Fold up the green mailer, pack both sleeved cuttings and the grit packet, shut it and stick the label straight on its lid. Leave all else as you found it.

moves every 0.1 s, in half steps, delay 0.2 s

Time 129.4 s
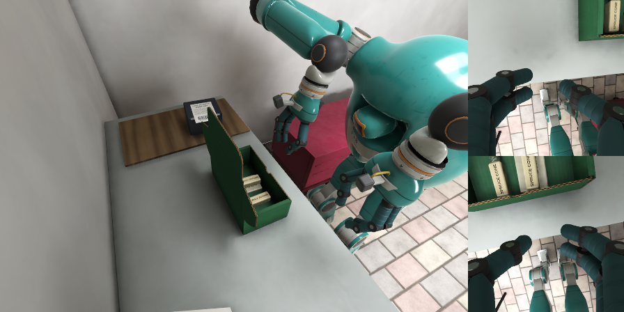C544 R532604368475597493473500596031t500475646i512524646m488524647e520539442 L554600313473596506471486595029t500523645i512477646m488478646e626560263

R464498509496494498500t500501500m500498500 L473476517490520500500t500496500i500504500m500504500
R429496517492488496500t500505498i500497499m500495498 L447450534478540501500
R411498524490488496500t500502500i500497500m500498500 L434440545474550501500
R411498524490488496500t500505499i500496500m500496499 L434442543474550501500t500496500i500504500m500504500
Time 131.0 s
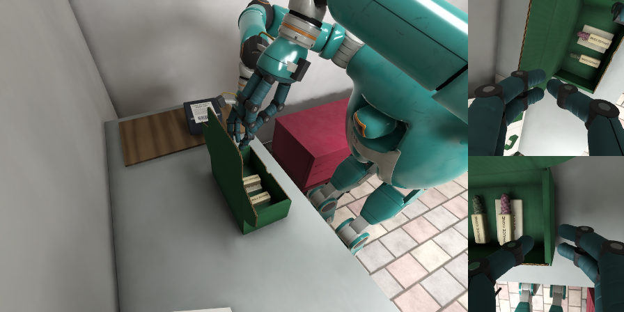C544 R501609375484596478457513589026t500478645i512521647m488520646e518550463 L505563339461591483575542551000t500509645i512492646m488491646e580538300

L452506494494512502500t500494497i500505498m500505498
Lt500484491i500513494m500513494
L500500498500502502500t500475484i500521489m500520489
hold
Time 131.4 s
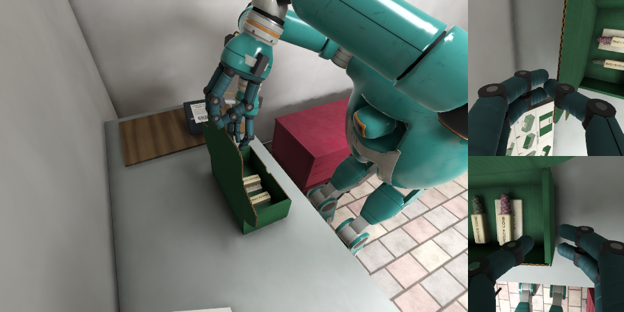C544 R501609375484596478457513589026t500478645i512521647m488520646e518550463 L491563339458589481581546536000t500505644i512495646m488495646e574538311

L500502500t500484491i500513493m500513494
Lt500492495i500507496m500507496
L500500500t500498499i500502499m500502499
Lt500504501i500498501m500497501
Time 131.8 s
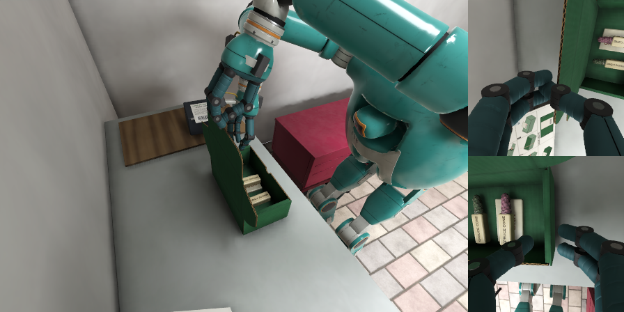C544 R501609375484596478457513589026t500478645i512521647m488520646e518550463 L492563339457588482581547535000t500501642i512498645m488498645e574538311

L500498502i500498501
Lm500498501
hold
hold
R500516500
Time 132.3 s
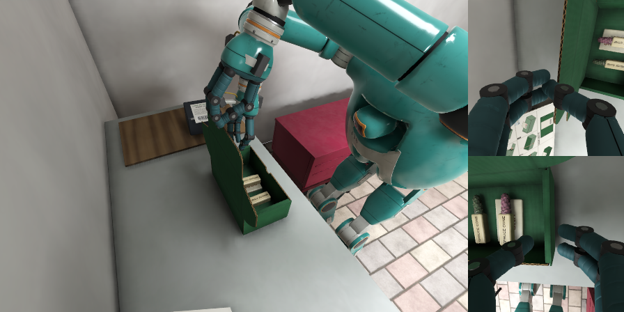C544 R501609375484596478457513589026t500478645i512521647m488520646e518550463 L492563340457588482581547535000t500505643i512496646m488495646e574538311

R500534498
R502544498 Lt500501501
R502540498t500503500i500494499m500497500 L500504500m500501500
R502524500t500504500m500496500 L510514500
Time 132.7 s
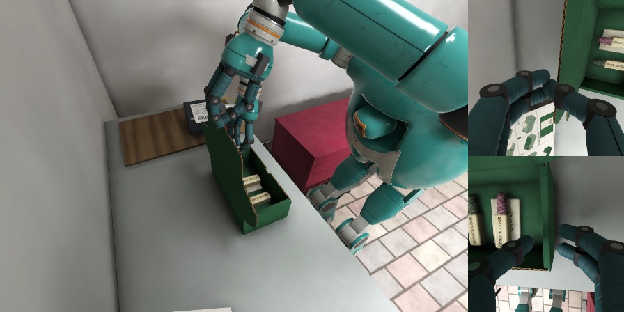C544 R501613375484596478457513589026t500478645i512521647m488520646e517552463 L492563340457588482581547535000t500505643i512496646m488495646e574538311

Ri500494499 L518524499
R500500500t500504500i500495500m500496500 L520526501
Rt500504500i500496500m500496500 L522526505t500496498i500504498m500504498
R498506500i500496500m500496500 L530526511t500488493i500513493m500513493
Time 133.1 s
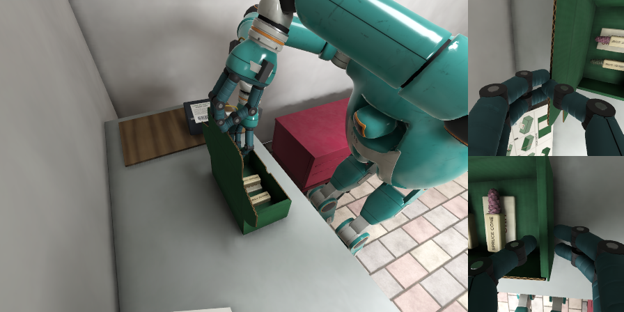C544 R501618375484596478457513589019t500481645i512516646m488517646e517554463 L493565340457588482581547535000t500504643i512496646m488495646e574539308

R498510498t500504500i500495500m500496500 L541526514t500486492i500518491m500518491
Rt500504500i500495500m500496500 L545528516t500490495i500514493m500514493
Ri500500501m500496500 L543530516t500495498i500510496m500509496
Rt500499500m500496500 L539530516t500496499
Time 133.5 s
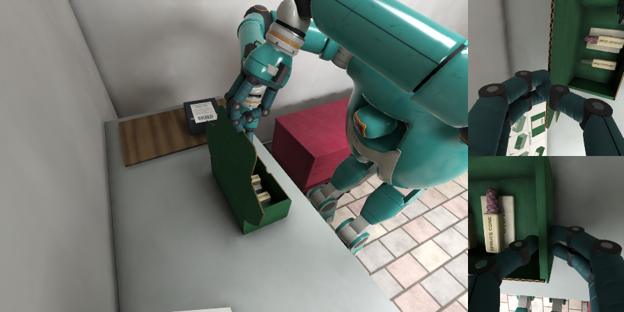C544 R501619375483596478457513589009t500486645i512511647m488513646e516555463 L502568343456588481581548535000t500498640i512497645m488497645e577540304

Rt500505498i500494498m500496499 L535532515t500495498m500509496
Rt500517492i500484493m500488494 L529540513t500493497i500511495
Rt500527485i500477488m500480489 L522546509t500492496m500510495
Rt500528483i500476487m500478488 L512554504t500492496i500512494m500511494
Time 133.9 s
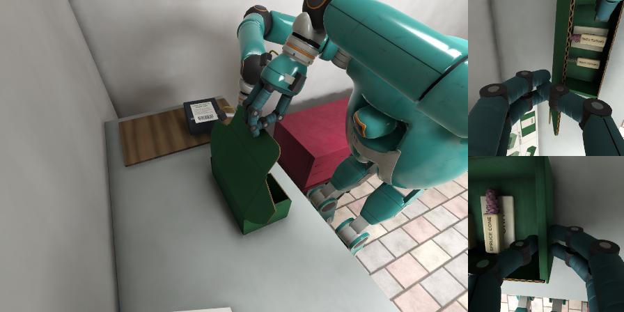C544 R501619375483596478457513589007t500487645i512511647m488511647e516555463 L509574346457588481581547535000t500498641i512497645m488496645e578542300

Rt500528483i500476487m500478489 L504556502t500491495m500512494
L498550500t500493496i500511495m500510495
L494554496t500499500i500505498m500505498
R500498500 L484558493t500506502i500501500m500500501
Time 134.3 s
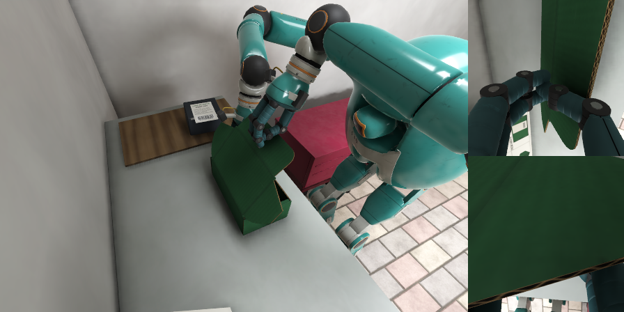C544 R501619375483596478457513589004t500489644i512509646m488510646e516555463 L512583347457588482581547535000t500498641i512497645m488496645e578546298

L482556493t500508503i500499500m500499500
L494540496t500505502i500503499m500502499
Ri500478489m500481491 L506518500
L508494502
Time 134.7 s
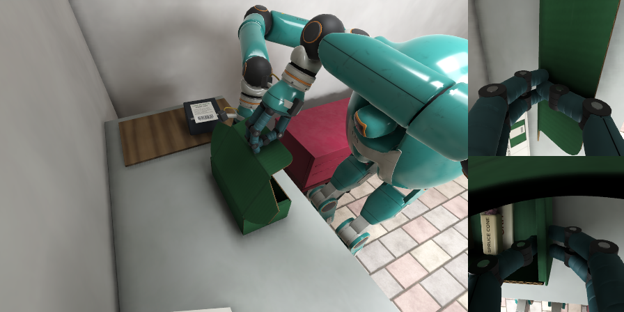C544 R501619375481595477457513589003t500488644i512509645m488509645e516555463 L510586347458589483582546536000t500498641i512494646m488494646e578548297

L510472504t500504502
L504452500t500502501i500505498m500504498
Ri500477488m500479490 L496448498t500500501i500505498m500505498
L494468498t500499500i500505498
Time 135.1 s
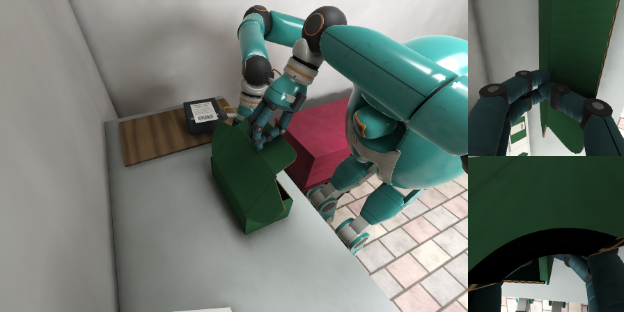C544 R501619375482596477457513589004t500488644i512509646m488510646e516555463 L512582347458589482582545535000t500500642i512496646m488495646e578547298

L496488500t500498500i500506498m500505498
Lt500497499i500506497m500506497
L500500500i500507497m500507497
L500498498t500502502i500503499m500503499
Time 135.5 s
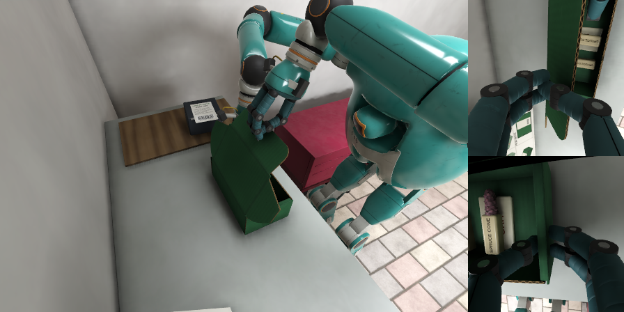C544 R501619375483596478457513589004t500488644i512509646m488510646e516555463 L511576347457589482581547535000t500500642i512496646m488496646e578543299

L492482492t500504502i500501499m500501500
L485462485t500505502m500500499
L491454480t500509502i500496500m500496500
L503454480t500517503i500488501m500488501
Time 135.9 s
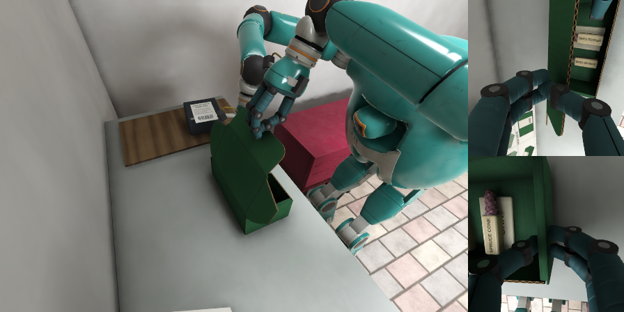C544 R501619375483596478457513589004t500488644i512509646m488510646e516555463 L510573346457588481581547535000t500500643i512496647m488495647e578542299

L515464481t500522503i500482501m500483501
L522478487t500517501m500485500
L514490493t500510500i500490500m500491500
Lt500504500
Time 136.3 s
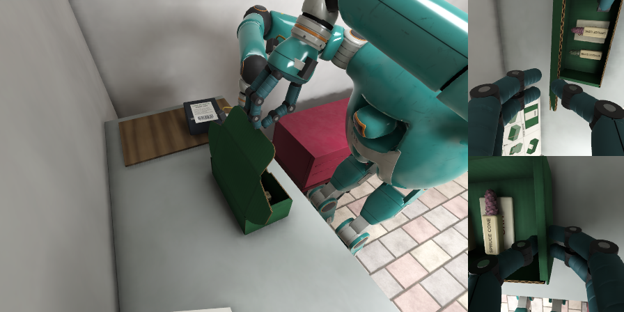C544 R501619375483596478457513589004t500488644i512509646m488510646e516555463 L511565342457588482581547535016t500517645i512484647m488484647e581539299

L500500500
Lt500500501i500500499
Lt500499500
hold
L500506500
L502526502498498506500
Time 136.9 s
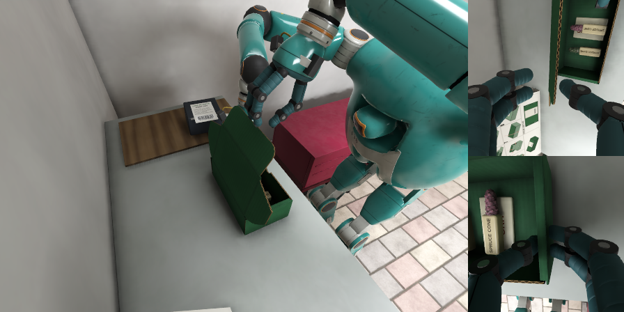C544 R501619375483596478457513590004t500488644i512509646m488509646e516555463 L513564341457588482581547535028t500523646i512478646m488478647e582538298

L504546502496496510500
L498546498494498510500
L490534494496500508500
L488522496498500506500
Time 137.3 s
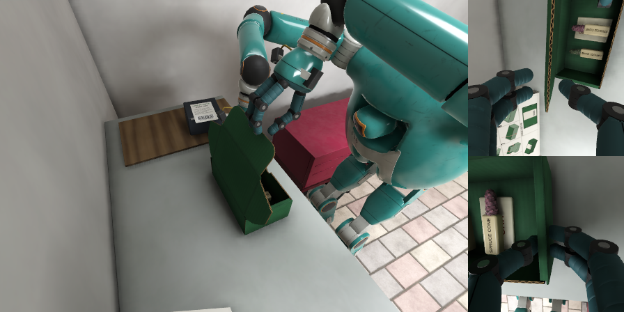C544 R501619375483596478457513589004t500488644i512509646m488509646e516555463 L513570341453586479578551535028t500523645i512478646m488478647e582540296

L492518496t500496500i500503500m500505499
L496510498i500504500m500506499
Lt500496500
Lt500496500i500504500m500505500
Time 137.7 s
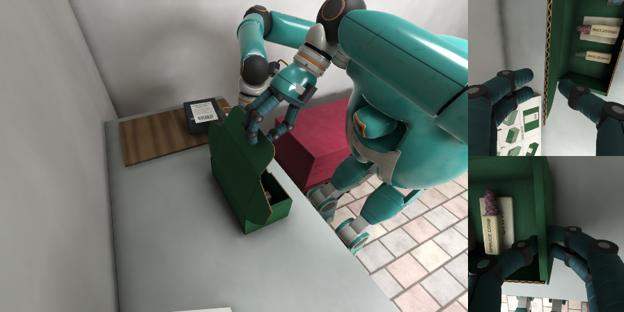C544 R501619375483596478457513590004t500488644i512509646m488509646e516555463 L511575340450584478576554535025t500521645i512479646m488479647e582543294

Lt500496500i500504500m500504500
Lt500496500i500504500m500504500
Lt500496500i500504500m500504500
Lt500496500i500504500m500504500
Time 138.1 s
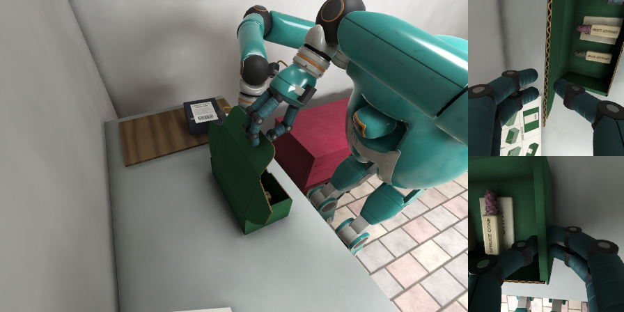C544 R501619375483596478457513590004t500488644i512509646m488509646e516555463 L511575340450584478576554534015t500516645i512484646m488485646e582543294

Lt500496500i500504500m500504500
Lt500496500i500504500m500504500
Lt500496500i500504500m500504500
Rt500527484m500478488 Lt500496500i500504500m500504500
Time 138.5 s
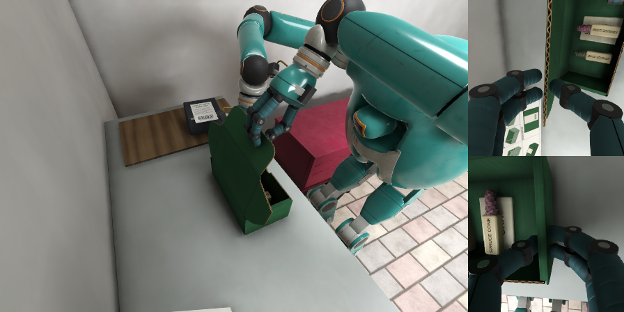C544 R501619375483596478457513590004t500488644i512509646m488509646e516555463 L511575340450584478576554535006t500512645i512488646m488490646e582543294

Lt500496500i500504500m500504500
Lt500501500i500505500m500499500
Lt500498499i500501499m500502499
Lt500494497i500504498m500505498
Lt500489495i500506497m500508497
Lt500489495i500507497m500508497
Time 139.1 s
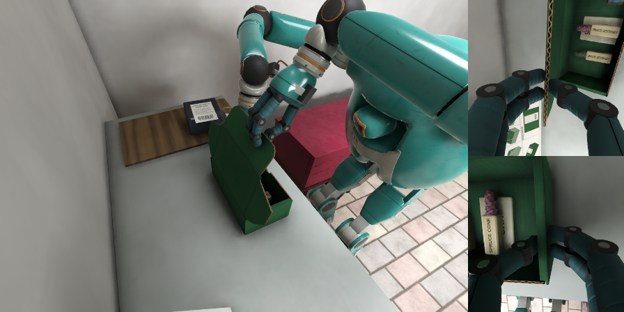C544 R501619375483596478457513589004t500488644i512509646m488509645e516555463 L511575340450584478576554535001t500510646i512492647m488492647e582543294

hold
L498502500498500504500i500507497m500508497
L498504500494500510500
L500510500493500514500
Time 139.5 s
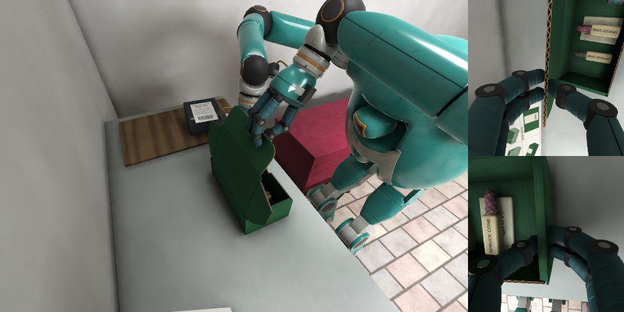C544 R501619375483596478457513589004t500488644i512509646m488509645e516555463 L511575340450584478576554535000t500508645i512492646m488493646e582543294

L502516500493500516500
L500520500493500516500
L498524498493500516500
L498528498493500516500e504510490
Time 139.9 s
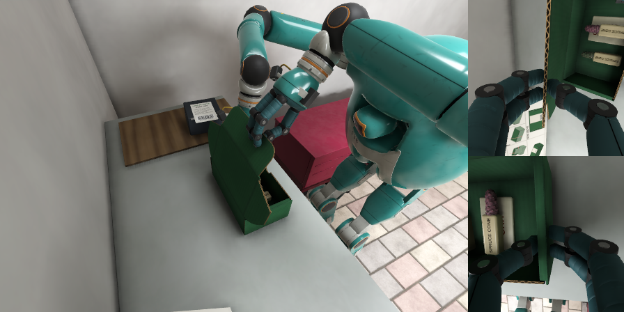C544 R501619375483596478457513590004t500488644i512509646m488509645e516555463 L510576340442577474571563532000t500507645i512492646m488492646e583544293

L498534498493500514500e500512494
L498536498494500512500e498514496
L498540498494500510500
Rm500481490 L494536496494500510500m500510496
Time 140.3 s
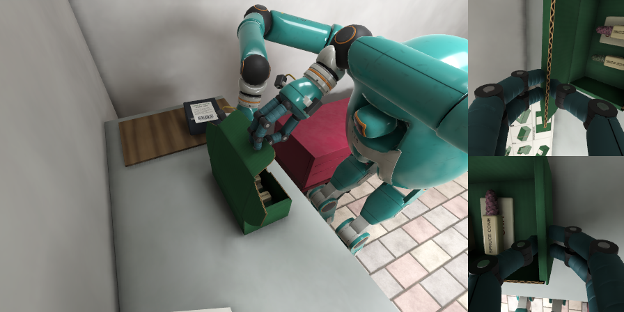C544 R501618375483596478457513590004t500488644i512509646m488509645e516555463 L510579340432567470561574528000t500507645i512492646m488492647e583545292

L494538496496500506500t500493497i500505498m500508497
L496530496t500497498i500502499m500503499
L498524498t500499499i500499500m500499500
L500528498t500500499i500499500m500498500
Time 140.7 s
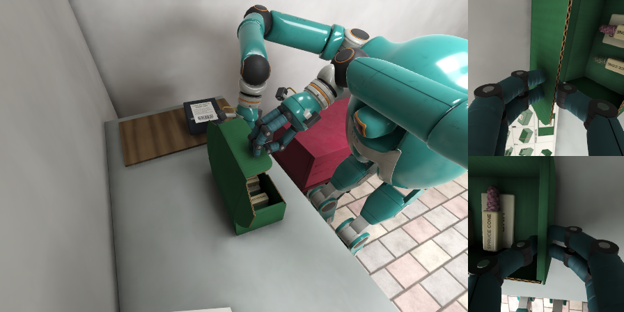C544 R501618375483596478458513590004t500488644i512509646m488508645e516555462 L510584340427560468554580524001t500510646i512492645m488491647e583548291

L502532500t500501498i500498500m500497500
L502532500t500501499i500498500m500498500
L502532500502500494500t500509498i500490500m500491499
L498530498504498490500t500510498i500490500m500491499
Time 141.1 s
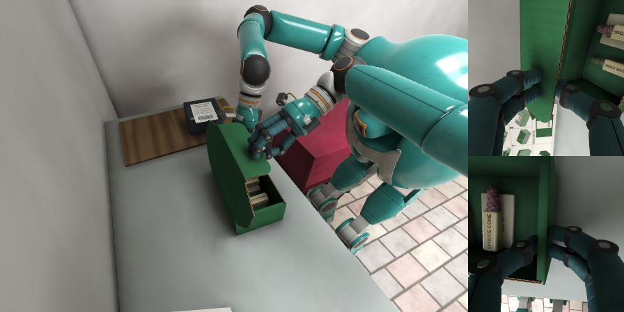C544 R501619375483596478458513590004t500488644i512509646m488508645e516555462 L511587341426559467554581524010t500514646i512487646m488486647e582550291

L496526496506498488500t500509498i500490500m500492499
L494518496506500488500t500504500m500495499
L496514496504500490500t500500501i500496501
L496510496t500498501i500499501
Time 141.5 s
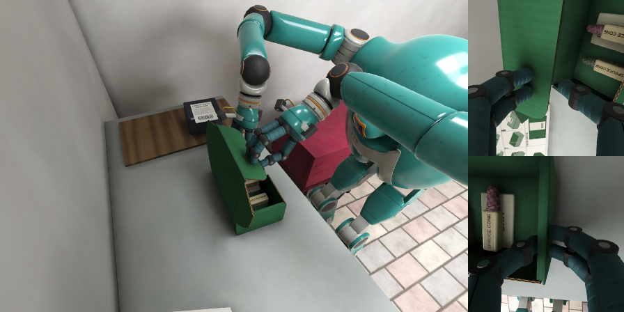C544 R501619375483596478458513590004t500488644i512509646m488508645e516555462 L511591341428562468557578526028t500522645i512477646m488477647e581552291

Li500501501m500502501
Li500504500m500504500
Li500505500
Li500506500m500503500
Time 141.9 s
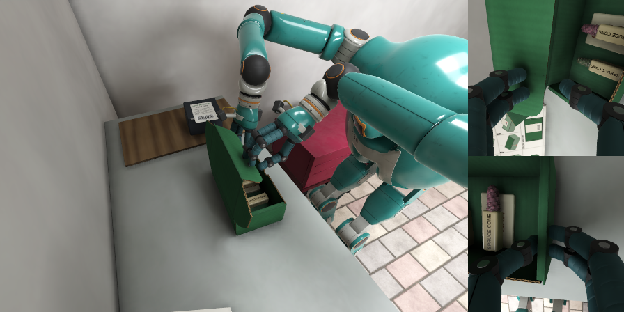C544 R501619375483596478458513590004t500488644i512509646m488508645e516555462 L511593341431566470560575527034t500523645i512471647m488474646e581552291

Li500507500
Li500507500
Li500507499
hold
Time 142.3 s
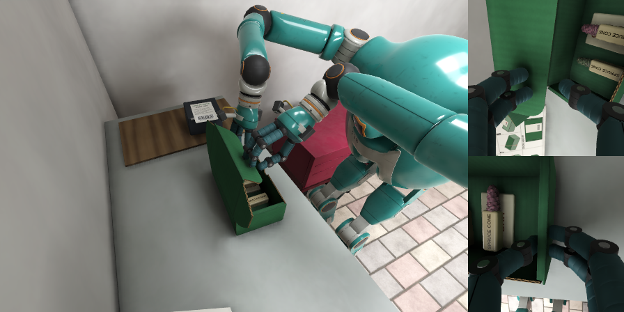C544 R501619375483596478458513590004t500488644i512509646m488508645e516555462 L511593341431566470560575527030t500523645i512473647m488478646e581552291

Li500505499
hold
L500504496500500496500i500504500
L504494500502500492500
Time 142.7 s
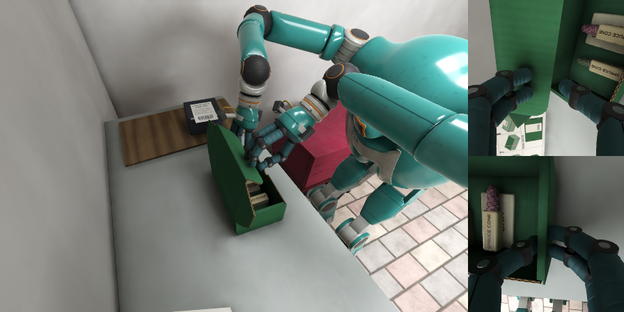C544 R501619375483596478458513590004t500488644i512509646m488508645e516555462 L511593341431566470560575527028t500523645i512477646m488478646e581552291

L510480504505498486500
L514468505509498480500i500501501
L512462504511500474500
L508458502513500469500i500499501
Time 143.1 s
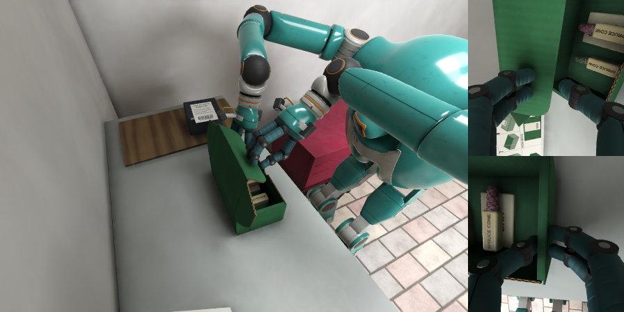C544 R501619375483596478458513590004t500488644i512509646m488508645e516555463 L512591341435570471564571529027t500523645i512480646m488478646e582551291

Rt500525486i500478489m500483492 L504458502513500469500i500498500
Rt500512495i500490496m500492497 L504458504509500478500i500498500
R500496500t500499500i500501500m500499500 L508460504t500501500i500498500m500499500
R500494500t500498500i500502500m500501500 L514452491508502498500
